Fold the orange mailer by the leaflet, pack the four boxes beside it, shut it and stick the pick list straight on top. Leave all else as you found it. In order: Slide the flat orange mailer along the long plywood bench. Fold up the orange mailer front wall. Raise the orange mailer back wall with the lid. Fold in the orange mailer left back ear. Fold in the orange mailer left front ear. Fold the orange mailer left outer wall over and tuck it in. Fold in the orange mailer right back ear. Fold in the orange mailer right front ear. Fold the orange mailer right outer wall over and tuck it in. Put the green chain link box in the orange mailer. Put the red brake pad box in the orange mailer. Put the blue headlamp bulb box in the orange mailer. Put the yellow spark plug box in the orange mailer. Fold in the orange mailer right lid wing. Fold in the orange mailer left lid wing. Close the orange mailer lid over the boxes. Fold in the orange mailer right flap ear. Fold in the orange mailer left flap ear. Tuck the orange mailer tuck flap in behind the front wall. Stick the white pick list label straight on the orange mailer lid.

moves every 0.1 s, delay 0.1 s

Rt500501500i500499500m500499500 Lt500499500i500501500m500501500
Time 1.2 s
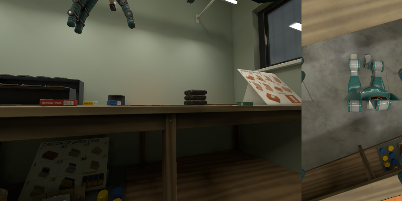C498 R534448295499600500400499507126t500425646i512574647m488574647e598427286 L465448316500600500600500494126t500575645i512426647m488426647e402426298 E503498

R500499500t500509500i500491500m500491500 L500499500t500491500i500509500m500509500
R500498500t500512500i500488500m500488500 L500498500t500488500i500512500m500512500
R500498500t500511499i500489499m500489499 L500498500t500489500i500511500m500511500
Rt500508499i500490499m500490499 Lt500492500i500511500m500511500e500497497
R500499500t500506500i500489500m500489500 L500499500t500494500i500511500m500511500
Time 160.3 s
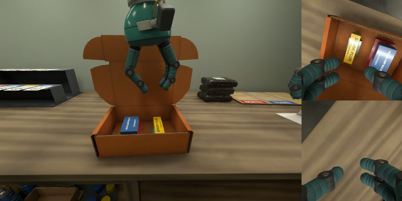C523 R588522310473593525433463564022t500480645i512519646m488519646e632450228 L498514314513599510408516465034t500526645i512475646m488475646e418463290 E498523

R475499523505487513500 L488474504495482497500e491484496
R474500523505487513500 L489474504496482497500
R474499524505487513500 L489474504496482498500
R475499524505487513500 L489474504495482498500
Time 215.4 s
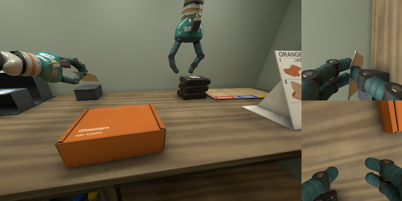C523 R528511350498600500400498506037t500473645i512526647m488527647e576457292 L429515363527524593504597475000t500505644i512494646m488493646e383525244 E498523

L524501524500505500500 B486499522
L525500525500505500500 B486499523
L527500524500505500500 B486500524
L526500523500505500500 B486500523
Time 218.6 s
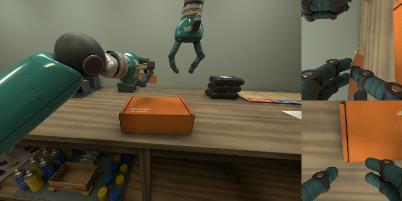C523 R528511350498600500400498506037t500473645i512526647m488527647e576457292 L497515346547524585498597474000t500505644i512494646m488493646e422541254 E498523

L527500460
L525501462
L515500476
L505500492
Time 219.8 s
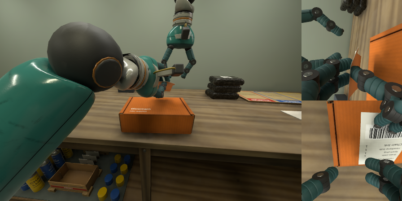C523 R518518350498600500400498506037t500473645i512526647m488527647e569461295 L507521334549531581505592462000t500505644i512494646m488493646e431546247 E498523

R476526499 L500520501495500500500
R483526500 L500521494498500500500
R489526500 L500523490
R493524500 L500520490
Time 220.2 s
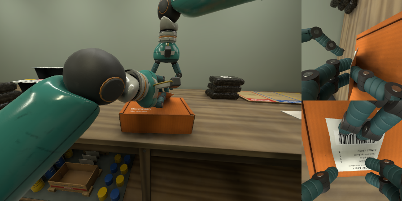C523 R510529350498600500400498506037t500473645i512526647m488527647e561467296 L507531333549535580506590457000t500505644i512494646m488493646e430548243 E498523

R498522500 L500512494
R499519500 L500504498
R500515500
R500511500
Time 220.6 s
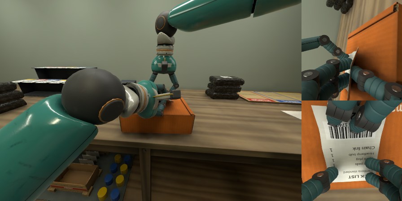C523 R509538350498600500400498506037t500473645i512526647m488527647e560472296 L507534331549535580506590457000t500505644i512494646m488493646e429549240 E498523

R500510500e500502500
R501512499e500503500
R501513499
R501512499499499500500i500501501
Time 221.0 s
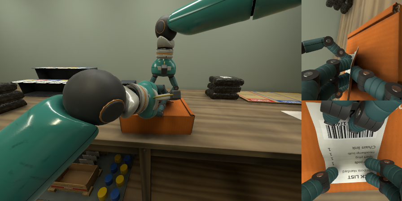C523 R509539351498600501400498506036t500473645i512526646m488527647e560472296 L507534331549535580506590457000t500505644i512494646m488493646e429549240 E498523

Rm500499500
Rt500503500i500498500m500497499
Rt500506499i500495500m500494499
Rt500509498i500493499m500493498
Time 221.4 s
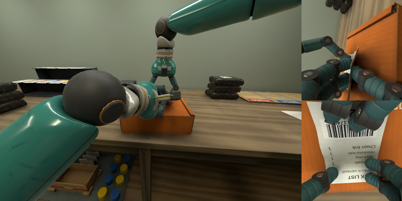C523 R509539351498600500400498506035t500473644i512526646m488524646e560472296 L507534331549535580506590457000t500505644i512494646m488493646e429549240 E498523

R500512499m500495499 L499498502
Rt500506500i500495500m500498500 L499497503
Rt500501501i500497501m500501501
Rt500499502i500499501m500503501
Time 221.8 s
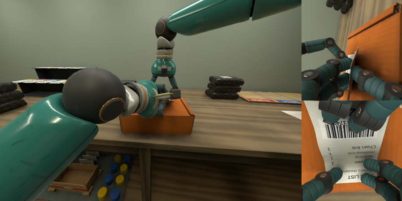C523 R509539351498600501400498506026t500479643i512524645m488520645e560472296 L507534331549535580506590457000t500505644i512494646m488493646e429549241 E498523

Rt500497502i500500501m500504501
Rm500504501
Rt500496502i500501501m500504501 L499499501t500489495i500513494m500510495
R501513498t500495502 L499497501t500499500i500501500m500501500
R501514498i500502501m500504501 L499495501t500501500i500499500m500499500
Lt500502500i500497500m500497500
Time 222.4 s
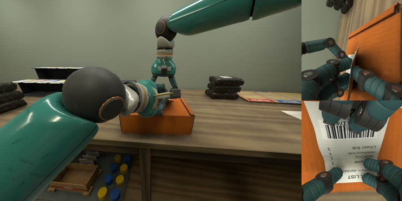C523 R509539351498600501400498506027t500479643i512524645m488522646e560472296 L507533331549535580505590457000t500506645i512493647m488493646e429549241 E498523

Lt500503499i500496500m500496500
Lt500507499i500492500m500492500
L500499498t500509499i500492500
Rt500494502 L500499493t500508500
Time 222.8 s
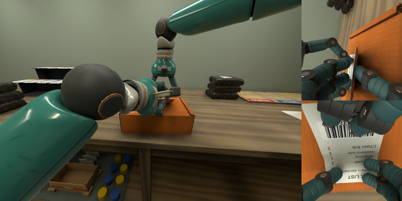C523 R509539351498600501400498506027t500479643i512524645m488522645e560472296 L507533331549535580506590457009t500514645i512488647m488487646e429549241 E498523

L500499488t500505499m500497501
L500498485
L501498482t500497498
L502498481t500495498
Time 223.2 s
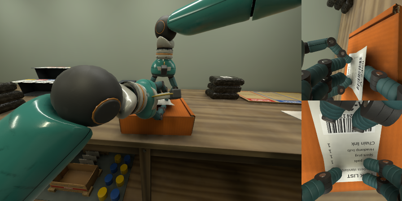C523 R509539350498600500400498505028t500478643i512524645m488522645e560472296 L506533328548534581506591458023t500524647i512484647m488484647e429550238 E498523

L502498484t500494497
L501498490t500493497
Lt500493497
L501498495t500492497
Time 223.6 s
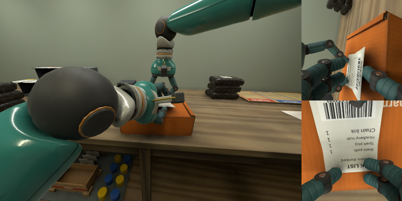C523 R509539350498600500400498505029t500478643i512524645m488524646e560472296 L506533324548534580506591458021t500522646i512483647m488483647e429551235 E498523

hold
L501499498t500493498
L501499503t500494498
R502510501 L501500506t500495498
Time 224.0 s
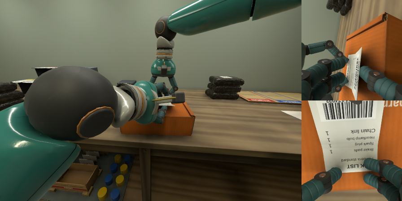C523 R509539351498600500400498505029t500478643i512524645m488524646e560472296 L507533324549534580506590458016t500517645i512483647m488483647e429551236 E498523

R502502501 L500501505
R502495497498500500500
R501490488496500500500 Lt500501501
R500490481494500501500i500501501m500501500 Lt500502501
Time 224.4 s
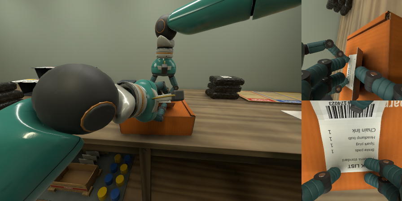C523 R509537349498600498400498505034t500474645i512526646m488525646e562471296 L507532325549535580506590457013t500513643i512483647m488483647e429550236 E498523

R500498479493500500500m500501500 Lt500503502
R499507484494500500500 Lt500503501
R499514491 Lt500503501
R500518497
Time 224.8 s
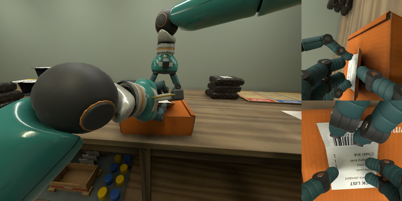C523 R509537341498600490400498505036t500473645i512527647m488526646e564472296 L506532325549535580506590458015t500516645i512483647m488483647e429551237 E498523

R500518499 Lt500502501
R501521500m500501501
Rt500500501
hold
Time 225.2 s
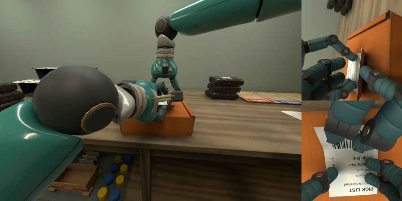C523 R508539342498600491400498505036t500472644i512526646m488525646e563474296 L506533325549535580505590458019t500520646i512483647m488483647e429551237 E498523

Rt500500502m500502502 Lt500498499
hold
Rm500503502 L501500501
Rt500500502i500501500 L500500496
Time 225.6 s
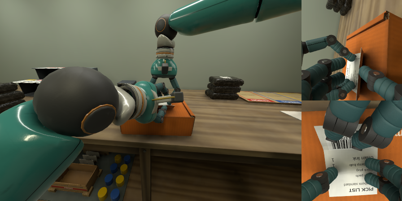C523 R508539342498600491400498505036t500472645i512526646m488525646e563473296 L507533325549535580506590457018t500518646i512483647m488483647e429551237 E498523

L500501492t500498500
L501501491t500496499
Rt500500503m500504503 L501500489t500495498
L498501492t500499499
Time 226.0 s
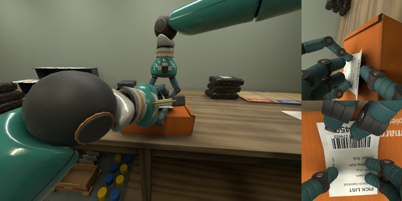C523 R508539342498600491400499505036t500473645i512527646m488526646e563473296 L507534321549534580506590458017t500517646i512483647m488483647e429552233 E498523

R501521500 L499502496
Re501507500 L500501499
hold
hold
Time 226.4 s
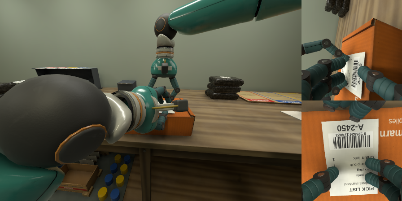C523 R509538342499600491400499505036t500473646i512527646m488526646e563472297 L506534319549535580506590457016t500517645i512483647m488483647e429553231 E498523

Rm500504502
hold
Rt500499501m500505502 L499501503
L500502504
Rt500498501 L500503504
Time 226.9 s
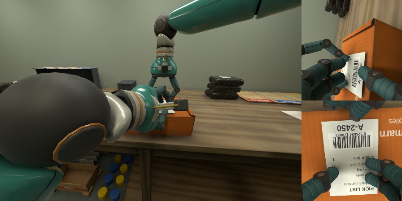C523 R508538342499600491400499505036t500473646i512527646m488526646e563472297 L506534319549535580506590457016t500517645i512483647m488483647e429553231 E498523

hold
hold
R501518499500500501500m500506503 L484492501500504500500t500502500i500498500m500498500e476494507
R501515499502500501500 L467484500500507500500t500511500i500490500m500490500e454488512
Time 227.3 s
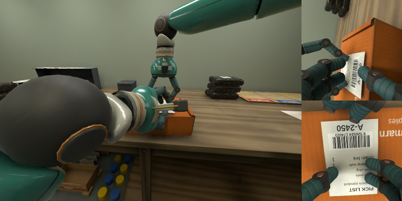C523 R508538342498600492400499505036t500473645i512527646m488526646e563472297 L504533319551535579505590457017t500518645i512483647m488483647e425552232 E498523

R501511498504500501500 L458483504500508500500t500519500i500482500m500482500e446483512
R501507497505500500500m500507502 L456487509499508500500t500522500i500478500m500478500
R501507494504500500500 L456488513499507500500t500515500
R500507489502500501500 L455489514500507500500
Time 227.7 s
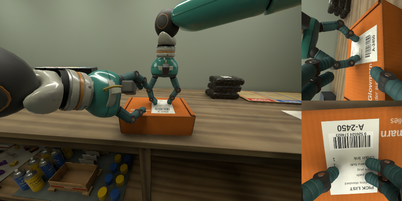C523 R509538340499600500400499505037t500473646i512527646m488528648e568470295 L485526321559535573500590457060t500540645i512462647m488462647e401543237 E498523

R500506486t500497501 L455490514500507500500
R500507484m500502500 L455490514500506500500
R500507484 L455491514499506500500
R500507484m500499499 L459492512499506500500
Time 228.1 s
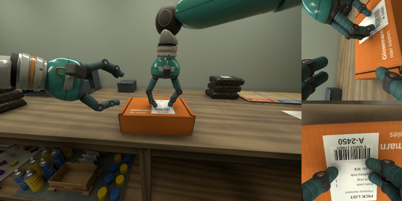C523 R508538335498600501400498505039t500472646i512527646m488531648e571470295 L468521327565535568496590458066t500542645i512459647m488459647e385531237 E498523

R500507485t500498500m500496498 L475494508
R500507485m500496499 L492499503
R501507486m500497499
R501507488
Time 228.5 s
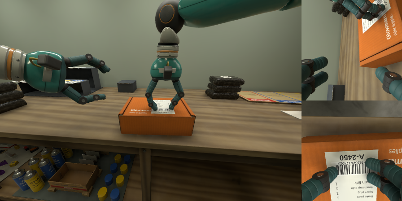C523 R508538329499600501400498505038t500472646i512527646m488528647e574469294 L459518329568535565494590458066t500542645i512459647m488459647e374520236 E498523

R500508492
R499509495
hold
R500509497
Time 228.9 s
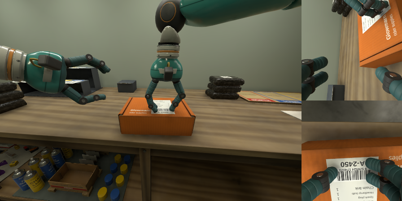C523 R508539328499600501400499505038t500472645i512527646m488527646e574469294 L459519329568535565494590457066t500542645i512459647m488459647e374520236 E498523

L500502500
hold
Rt500499501
hold
L500501499
R500509497 L500501498
